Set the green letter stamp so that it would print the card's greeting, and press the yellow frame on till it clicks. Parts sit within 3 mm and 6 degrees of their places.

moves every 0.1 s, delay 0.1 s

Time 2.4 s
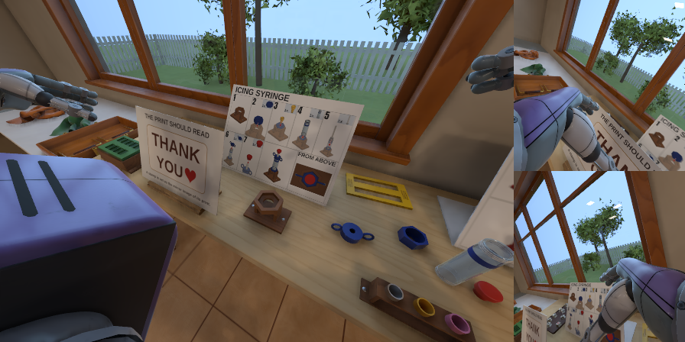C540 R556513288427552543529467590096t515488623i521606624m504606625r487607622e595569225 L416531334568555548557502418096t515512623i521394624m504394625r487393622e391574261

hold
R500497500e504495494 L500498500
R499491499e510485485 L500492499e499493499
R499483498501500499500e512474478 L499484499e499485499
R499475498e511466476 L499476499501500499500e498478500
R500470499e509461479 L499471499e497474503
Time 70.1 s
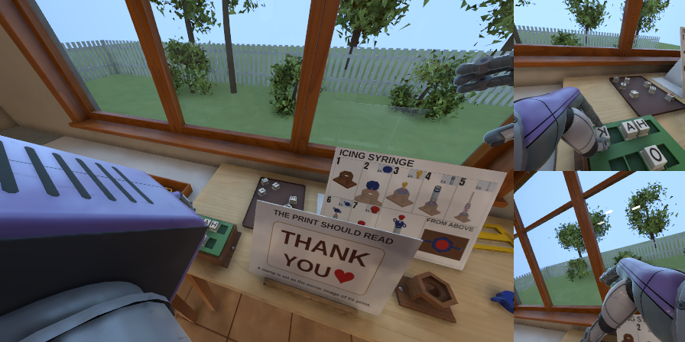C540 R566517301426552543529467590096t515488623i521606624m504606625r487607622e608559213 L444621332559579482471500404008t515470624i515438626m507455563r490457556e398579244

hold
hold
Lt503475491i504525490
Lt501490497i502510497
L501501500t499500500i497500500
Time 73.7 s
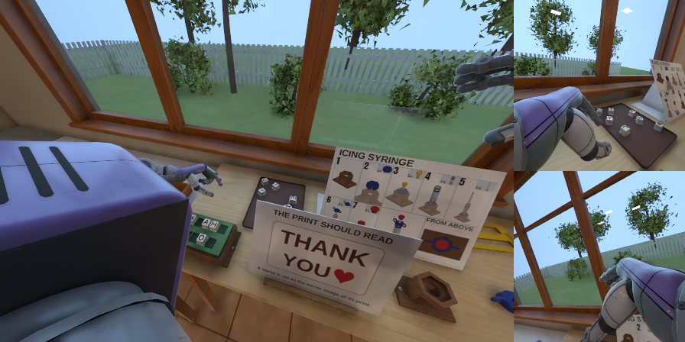C540 R566517301427553543529467590096t515488623i521606624m504606625r487607622e608559213 L464611356567570475446524419019t515477624i515429625m507457574r490460566e405585277

L543510535497514506500
L545507531496513510500
L545505527496512513500
L541506523498510513500
L535509520499508511500
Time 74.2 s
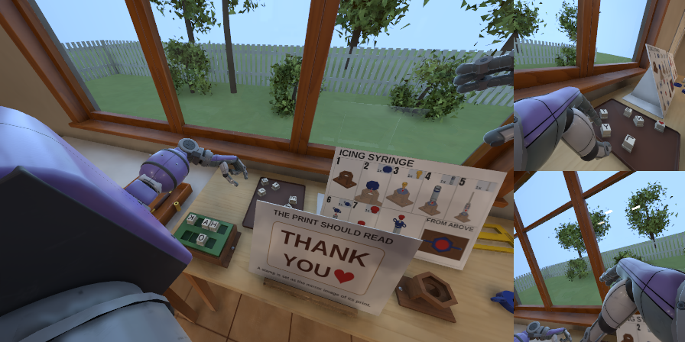C540 R566517301427553543529467590096t515488623i521606624m504606625r487607622e608559213 L485616372550574455425510435019t515477624i515429625m507457574r490460566e424580308

L524511513500505508500
L513511507500503505500
L504508502
hold
hold
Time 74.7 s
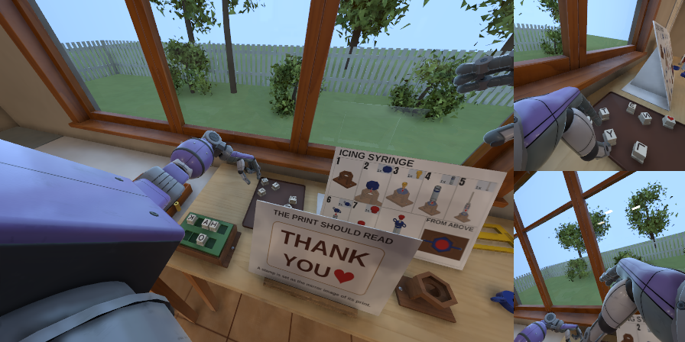C540 R566517301426552543529467590096t515488623i521606624m504606625r487607622e608559213 L495621377536578449419500442019t515477624i515429625m507457574r490460566e440576319

hold
L500500500
L502501499
L510504496
L519509492
L521516491
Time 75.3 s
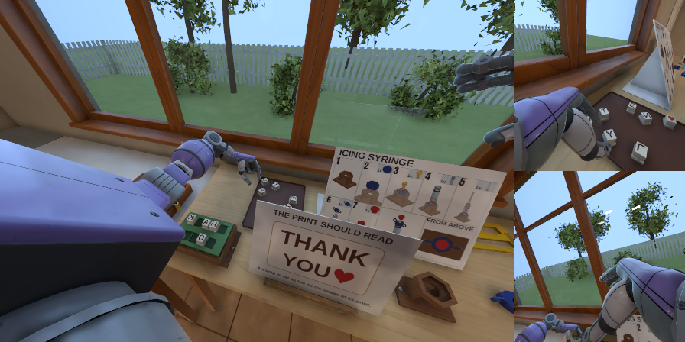C540 R566517301426552543529467590096t515488623i521606624m504606625r487607622e608559213 L497622377536579450419500442019t515477624i515429625m507457574r490460566e440577318

L518520493
L510520496
L505516498
L500512500
L500509500
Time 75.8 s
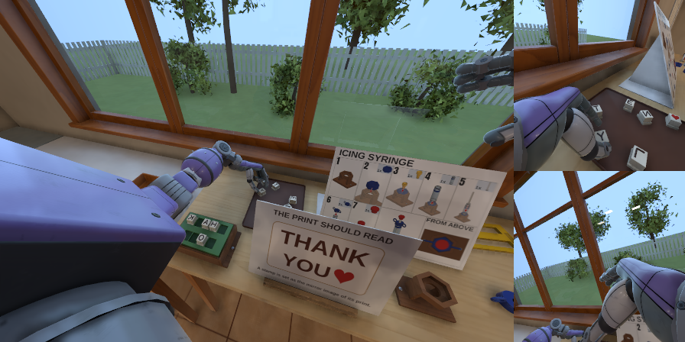C540 R566517301426552543529467590096t515488623i521606624m504606625r487607622e608559213 L504630374536579450419500442019t515477624i515429625m507457574r490460566e444580317

L500505500
hold
hold
Lt500498500i500503500
Lt500492500i501509500
Lt500489500i501511500
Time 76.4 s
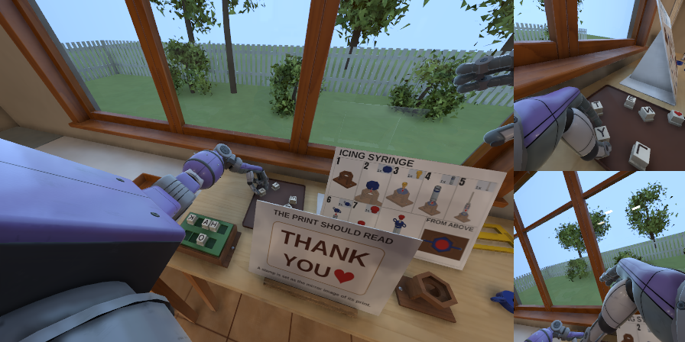C540 R566517301426552543529467590096t515488623i521606624m504606625r487607622e608559213 L504633374536579450419500442017t515476624i515431626m507457574r490460566e446581317

Lt500498500i500504499
Lt501489497i502512496m500500498r500500498
Lt502477492i504523491m500500497r500500497
Lt503470488i505528488m500500497r500500497
L500497500m500500497r500500497
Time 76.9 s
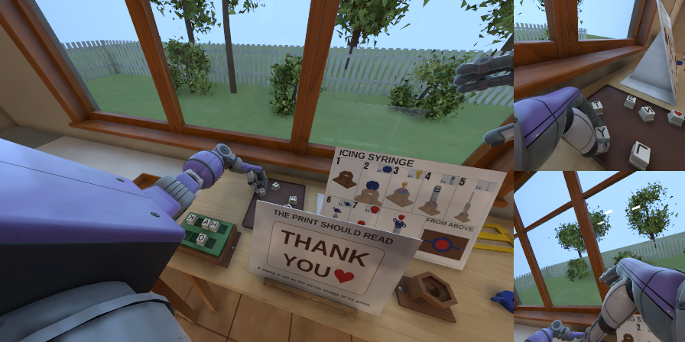C540 R566517301426552543529467590096t515488623i521606624m504606625r487607622e608559213 L504633374536579450419500442009t515471624i516437625m507456572r490460563e446581317

L500492500t504470488i505529487m500500497r500500497
L500482500m500500497r500500497
L500475500m500500497r500500497
L500469500
L500469500m500500497r500499498
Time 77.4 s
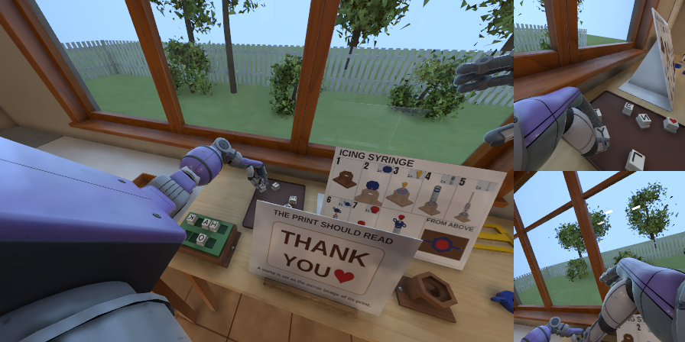C540 R566517301426552543529467590096t515488623i521606624m504606625r487607622e608559213 L504625374536579450419500441008t515470624i515437625m507456567r490460559e443580317

L500479500
Lm500500497r500499499
hold
Lm500499498r500499499
L500499499500500499500
L497492494500499497500e486500495
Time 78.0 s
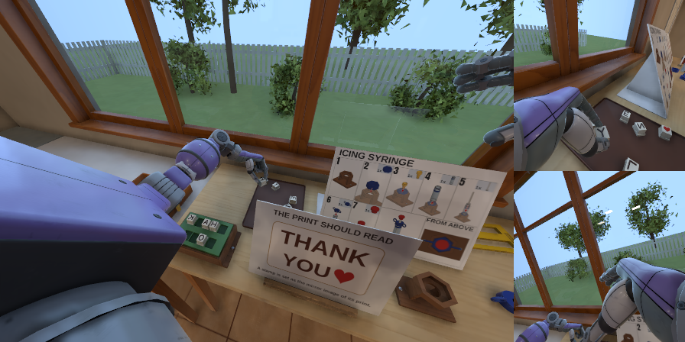C540 R566517301426552543529467590096t515488623i521606624m504606625r487607622e608559213 L504618374536579450419500442008t515470624i515437625m507456563r490458557e440578317

L493485487500498495500e474503487
L485481473500496492500
L479481461500493489500
L474482454501491490500
L472483453501489492500
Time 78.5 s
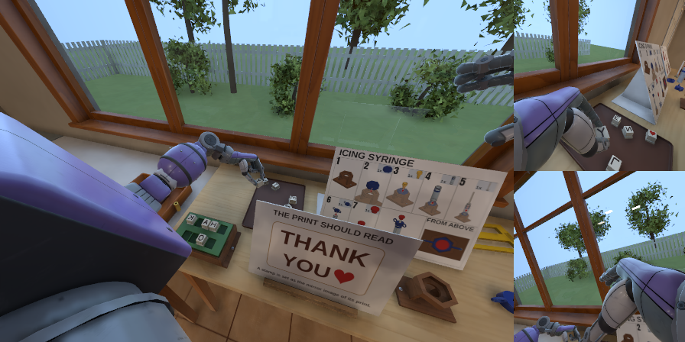C540 R566517301426552543529467590096t515488623i521606624m504606625r487607622e608559213 L499611364547575453423509437009t515470624i515437625m507455562r490458556e424581307

L471484454500488495500
L470486454500486497500
L468489454500485499500
L466492455499484499500
L465499455498483498500
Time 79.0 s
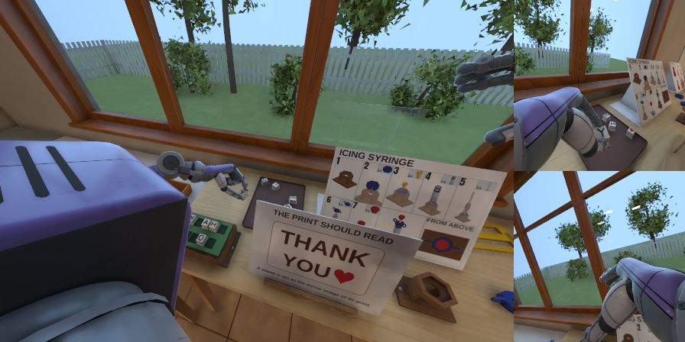C540 R566517301426552543529467590096t515488623i521606624m504606625r487607622e608559213 L485603341562571468441516421009t515470624i515437625m507455562r490458556e401581276

L466506456498483497500
L466508454497484496500
L469507456497486496500
L475514464497490497500
L482522474498493498500
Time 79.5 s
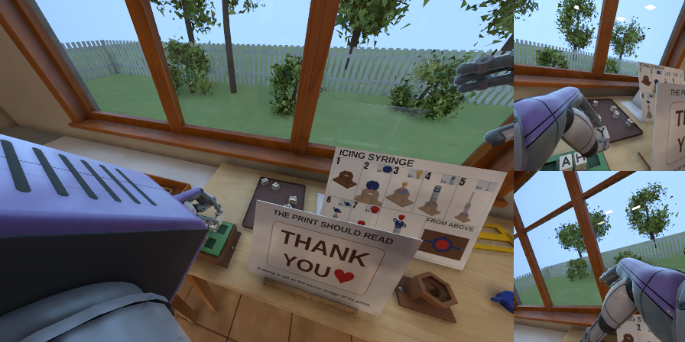C540 R566517301426552543529467590096t515488623i521606624m504606625r487607622e608559213 L468604319572567485467515407009t515470624i515438625m507455562r490458556e400579234

L489525486498496499500
L496519495
L499510499
hold
L500501500
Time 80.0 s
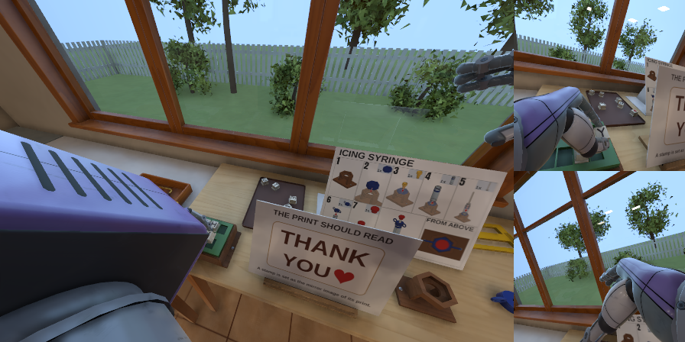C540 R566517301426552543529467590096t515488623i521606624m504606625r487607622e608559213 L463613312575566489473514405009t515470624i515438625m507455562r490458556e407580222

hold
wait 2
L500501500
L499503500
L499505500501501500500
L500506500e499500502
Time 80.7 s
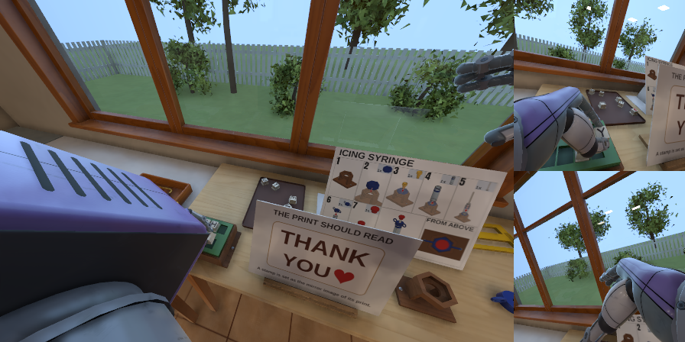C540 R566517301426552543529467590096t515488623i521606624m504606625r487607622e608559213 L463614312574566488473513405009t515470624i515438625m507455562r490458556e407580223

L500506500e497498503
L499506500e496497503
L499506500e496497503
L500506500e497498503
L500505500
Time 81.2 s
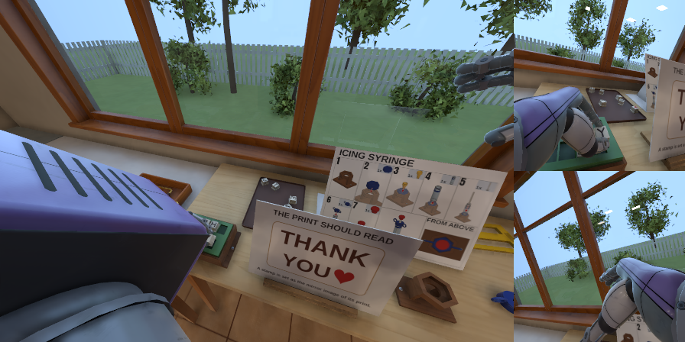C540 R566517301426552543529467590096t515488623i521606624m504606625r487607622e608559213 L463616312574566488472514405009t515470624i515437625m507455562r490458556e405579223

L500505500
L500506500
L499504500
L498502499
L497500498
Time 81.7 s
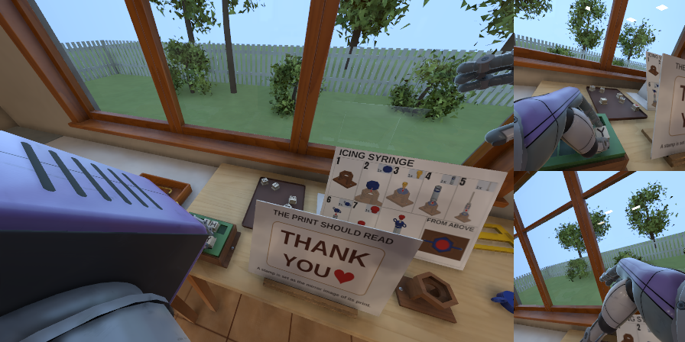C540 R565517301426552543529467590096t515488623i521606624m504606625r487607622e608559213 L463619312574566488472514405009t515470624i515437625m507455562r490458556e405579224

L497500498500500501500
L499501499498500506500e497497502
L502502501496500512500
L504502502494500515500
L505503502494500515500
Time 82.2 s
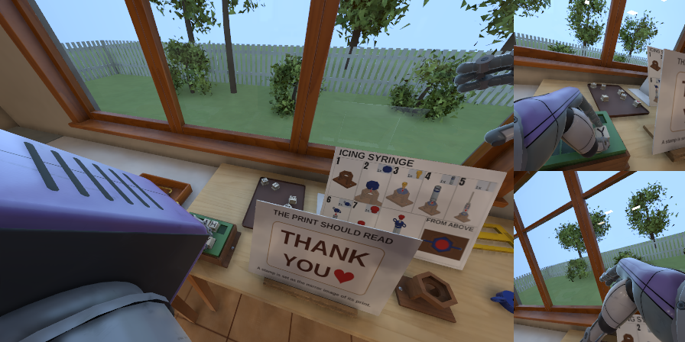C540 R566517301426552543529467590096t515488623i521606624m504606625r487607622e608559213 L462620312569571487471510405008t515470624i515437625m507455562r490458556e404578224

L504502502496500511500
hold
L501501501
hold
hold
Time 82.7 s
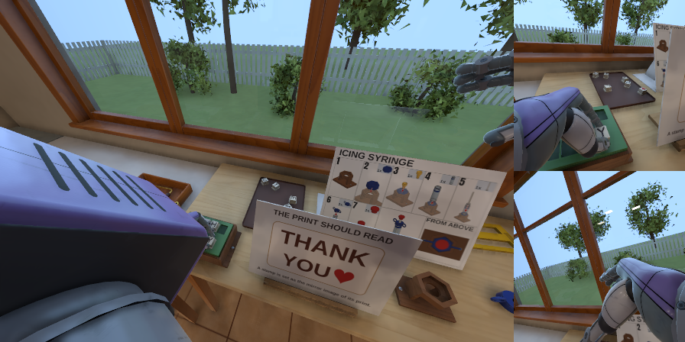C540 R566517301426552543529467590096t515488623i521606624m504606625r487607622e608559213 L463621312557580482471499404009t515470624i515438625m507455562r490458556e399575230

L500500500
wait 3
Lt503471488i505527488r500499499
Lt501486496i502514496
Lt500501500i499500500r500501500
Li499499500r500501501
Lt500501500i500499500
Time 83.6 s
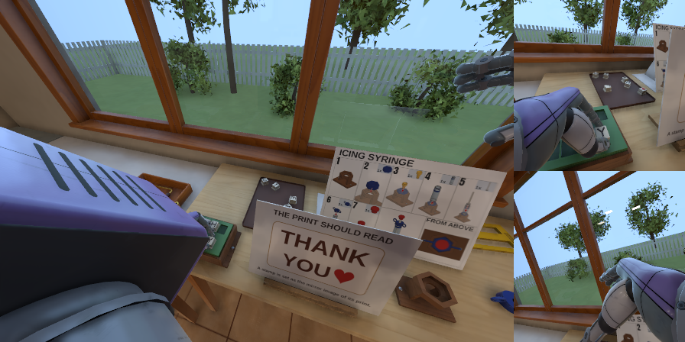C540 R566517301426552543529467590096t515488623i521606624m504606625r487607622e608559213 L463621312557580482471500404010t515471624i515436625m507455562r490457556e399575230

Lt500501500i500499500
Lt500503500i500497500
Lt500506500i500494500m500500502r500501504
Lt500504500i500496500m500502507r500501505
Lm499501509r500502506
Lm499501507r500501505
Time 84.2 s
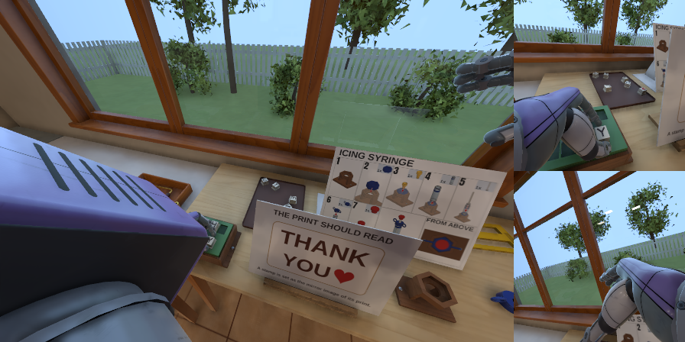C540 R566517301426552543529467590096t515488623i521606624m504606625r487607622e608559213 L463621312557580482471500404019t515477624i515430626m507456565r490459560e399575230

L500498500m500500502r500500504
L500496500m500500502
L499491500m500500502
L498486499r500500501
L491482498m500499502
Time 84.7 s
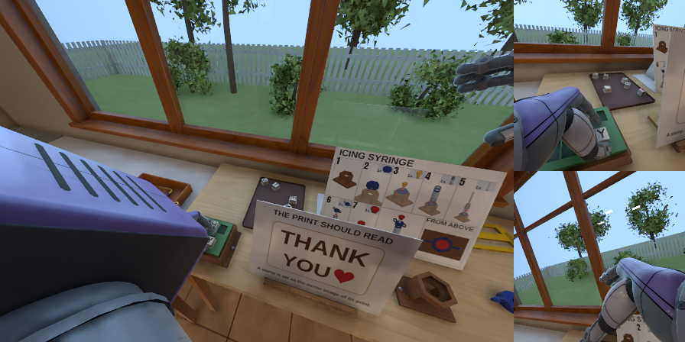C540 R566517301426552543529467590096t515488623i521606624m504606625r487607622e608559213 L463619312557580482471499404019t515477624i515430626m506457572r490460565e399575230

L483482495
L479483494
L482485495e500491489
L488490497e503498492
Le503502496
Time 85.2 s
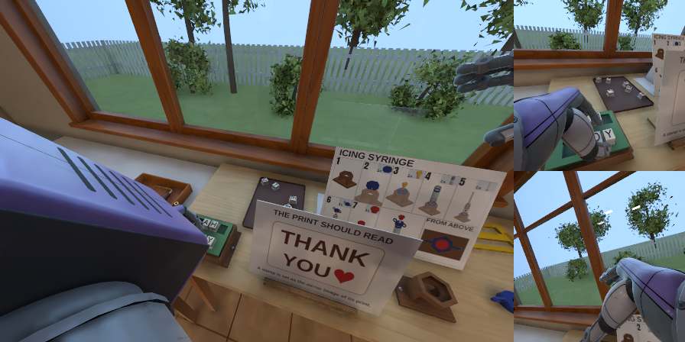C540 R566517301426552543529467590096t515488623i521606624m504606625r487607622e608559213 L456610310557580482471500404019t515477624i515430626m506456574r490460566e397568226

L499499500
hold
hold
L503496503501501499500
L508488508501503497500
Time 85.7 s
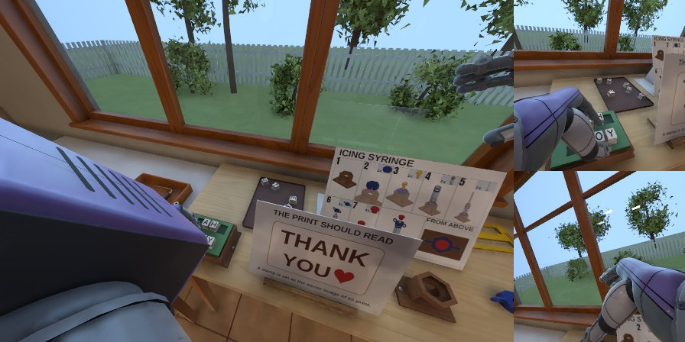C540 R566517301426552543529467590096t515488623i521606624m504606625r487607622e608559213 L454609310557580482471500404019t515477624i515430626m506456574r490460566e397569225

L519489518502507494500
L531496530504511490500
L539504537504513489500
L543506538504514490500
L546504534504514494500
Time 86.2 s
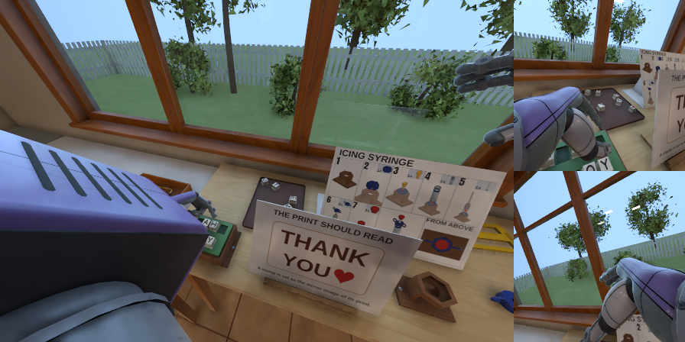C540 R566517301427552543529467590096t515488623i521606624m504606625r487607622e608559213 L466607320564573477458508410019t515477624i515430626m506456574r490460566e396576242

L550498531504513499500
L550500528504513504500
L549507528503515505500
L546516530502517505500
L544521533501517504500
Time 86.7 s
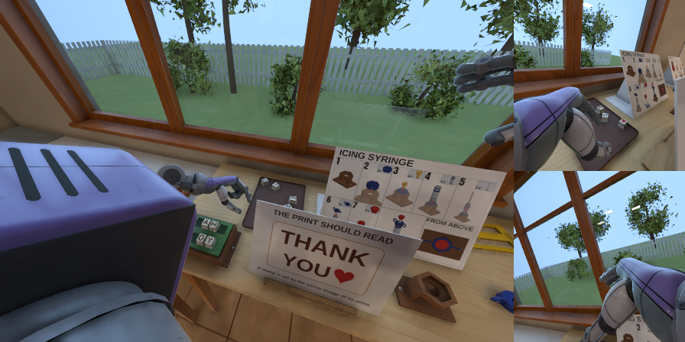C540 R566517301427553543529467590096t515488623i521606624m504606625r487607622e608559213 L491608336557574465436513424019t515477624i515430626m506456574r490460566e402582277

L544521534501517504500
L545518534500517504500
L544512532499516506500
L542506529498514508500
L530504520499510507500
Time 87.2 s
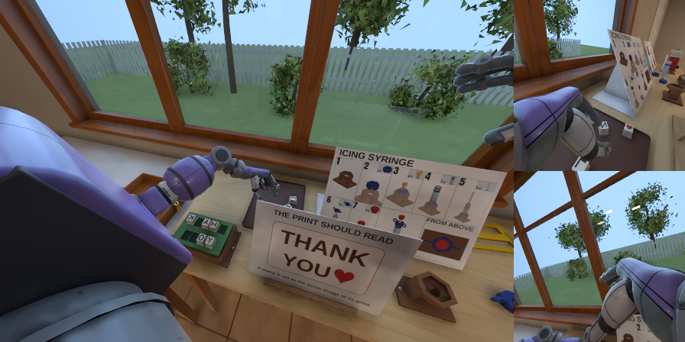C540 R566517301427553543529467590096t515488623i521606624m504606625r487607622e608559213 L513618352538577449415507448019t515477624i515430626m506456574r490460566e429584307

L517508511500505504500
L506510504
hold
L500501500
hold
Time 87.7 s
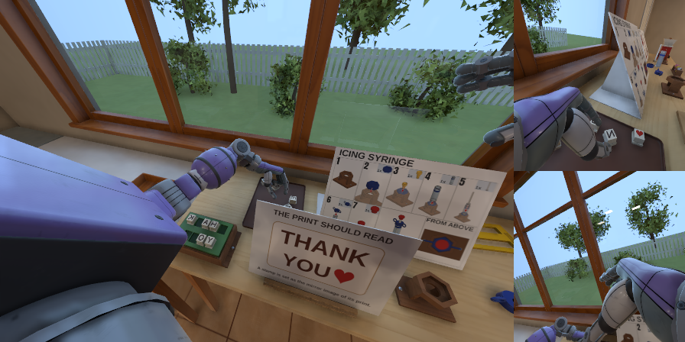C540 R566517301426552543529467590096t515488623i521606624m504606625r487607622e608559213 L521621358528579445410501456019t515477624i515430626m506456574r490460566e443582315

hold
L506502497500500501500
L515506491500499501500
L520513488
L518520488500499500500
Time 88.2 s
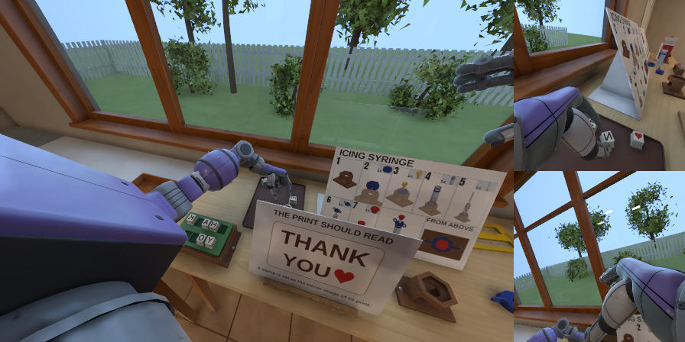C540 R566517301426552543529467590096t515488623i521606624m504606625r487607622e608559213 L525623355528579445411500455019t515477624i515430626m506456574r490460566e444583314

L512521492
L505518496500499500500
L501513500
L500510500
L500506500
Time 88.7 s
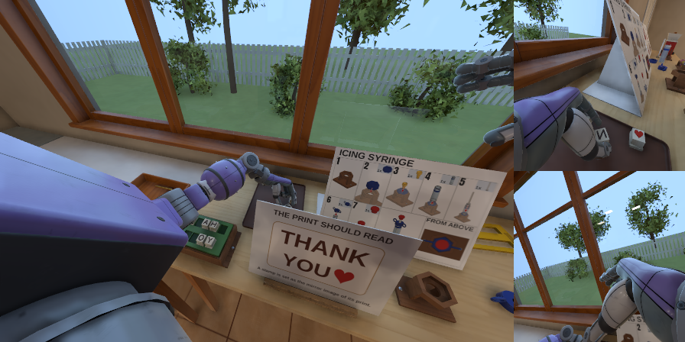C540 R566517301426552543529467590096t515488623i521606624m504606625r487607622e608559213 L529632353528579445411500454019t515477624i515430626m506456574r490460566e448587312

hold
hold
Li500501500
Lt500494500i500507500
Lt500488500i501512500
Lt500489500i500506500
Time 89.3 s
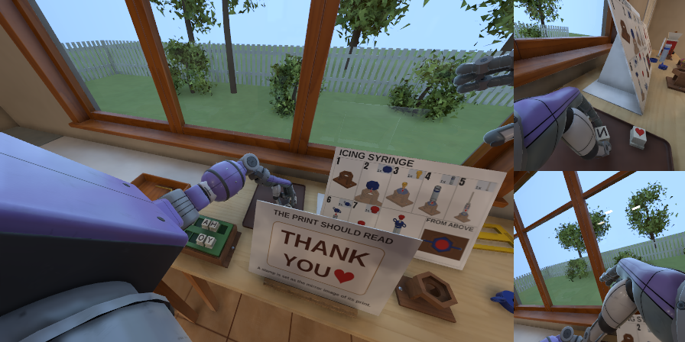C540 R566517301426552543529467590096t515488623i521606624m504606625r487607622e608559213 L529633353528579446411500454014t515474624i515434626m506456574r490460566e448587311

Lt500500499i500503499
Lt501489496i502515495m500500498r500500498
Lt502478492i504526490m500500497r500500497
Lt504469488i506530486m500500497r500500497
Lm500500497r500500497
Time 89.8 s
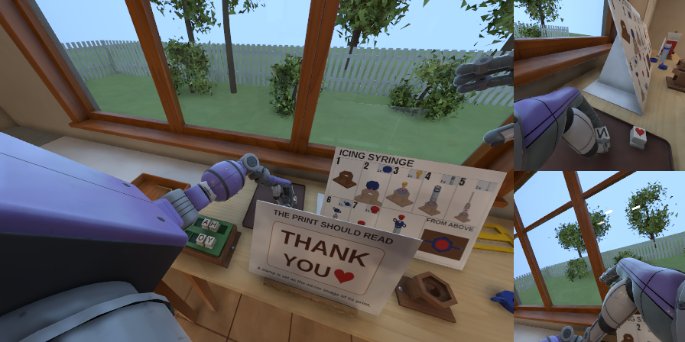C540 R566517301426552543529467590096t515488623i521606624m504606625r487607622e608559213 L529633353528579446411500454009t515472624i515439625m506456572r490460564e448587311

L500498500t504469488m500500497r500500497
L500495500i506529487m500500497r500500497
L500487500m500500497r500500497
L500477500
L500470501m500500497r500499497
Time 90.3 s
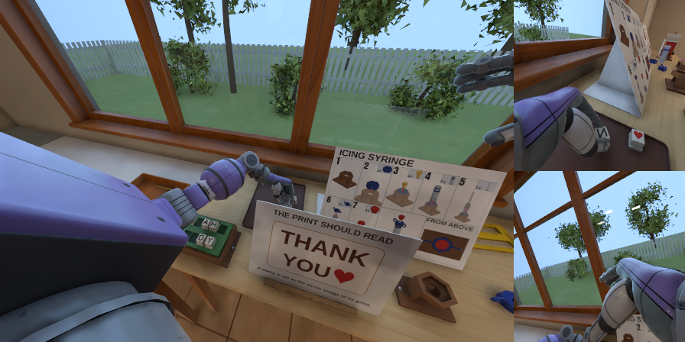C540 R566517301426552543529467590096t515488623i521606624m504606625r487607622e608559213 L529629353528579446411500454009t515471624i515438625m507456568r490459559e447587312

L500468500
L500474500m500500497
Lm500500497r500499499
hold
hold
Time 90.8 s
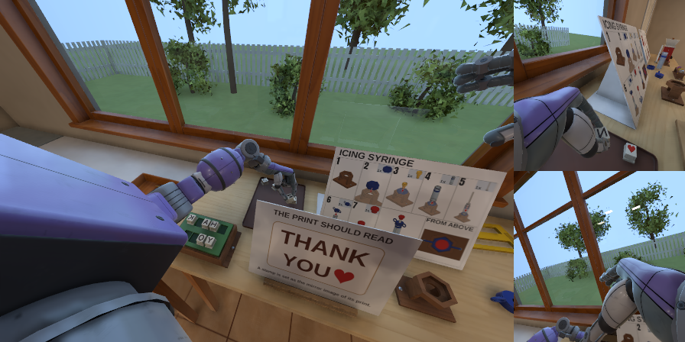C540 R566517301426552543529467590096t515488623i521606624m504606625r487607622e608559213 L529618353528579446411500454009t515471624i515438625m507456563r490458556e444584314

L499498500
L492492498501498498500
L482486495502495496500
L465484490504491493500
L452483486506488491500
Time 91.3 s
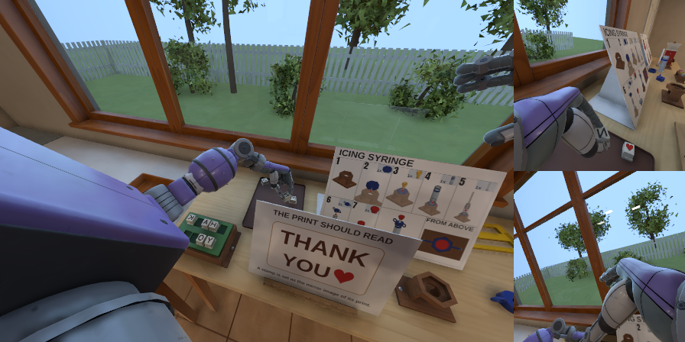C540 R566517301426552543529467590096t515488623i521606624m504606625r487607622e608559213 L524614351534579449414504450009t515471624i515438625m507456563r490458556e439584312

L445484484507486493500
L445483483507486496500
L447483484505486500500
L448484485504485503500e455482456
L446487484503485504500e465490448
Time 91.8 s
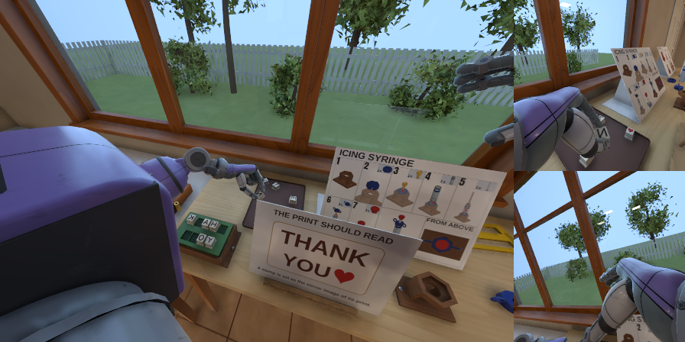C540 R566517301426552543529467590096t515488623i521606624m504606625r487607622e608559213 L497605344549581469429517431009t515471624i515438625m507456563r490458556e407578293

L446493482503485504500
L445497481503484503500
L444501479503483503500
L445502480502483504500
L446505481500483505500
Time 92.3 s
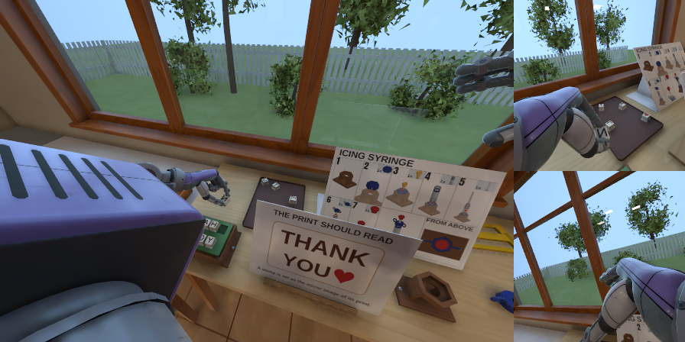C540 R566517301426552543529467590096t515488623i521606624m504606625r487607622e608559213 L470603336551585489450519415009t515471624i515438625m507456563r490458556e395576262

L454513484499485505500
L465521487499488504500
L480523493499493503500
L491519497499497501500
L497511500
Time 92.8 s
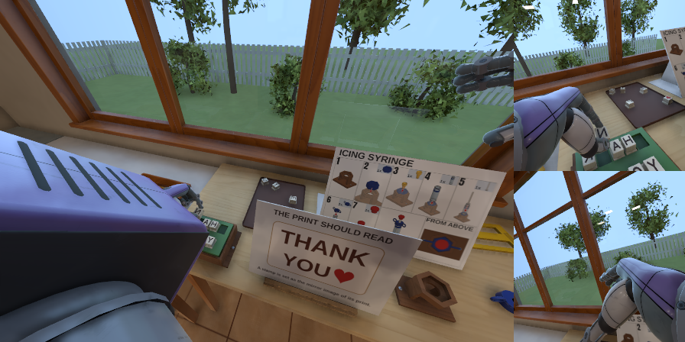C540 R566517301426552543529467590096t515488623i521606624m504606625r487607622e608559213 L452611330547588498468515407009t515471624i515438625m507456563r490458556e396575239

hold
hold
hold
L500501499
L500503499
L499505499500499501500
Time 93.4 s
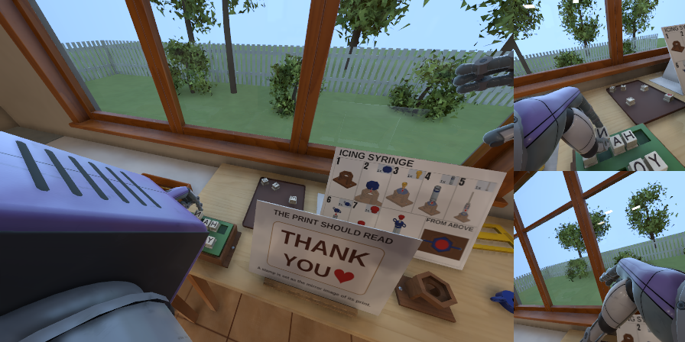C540 R566517301426552543529467590096t515488623i521606624m504606625r487607622e608559213 L452613330547588498468515406009t515471624i515438625m507456563r490458556e397576238

L499506499
L499506499
L499506499
L500506500
L500506500
